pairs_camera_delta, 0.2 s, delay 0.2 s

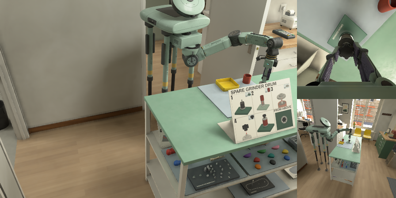R 780 -139 1743, 0 83 55, 55 -46 69, 38. Base. Camera 1891, 0 -83 -55

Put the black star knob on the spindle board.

position x=+0 y=-2 z=-1 rotation rx=+0.0 ry=-42.5 rz=-28.3 grip=-11 | base forward=+0 left=+0 turn_left=+0.0
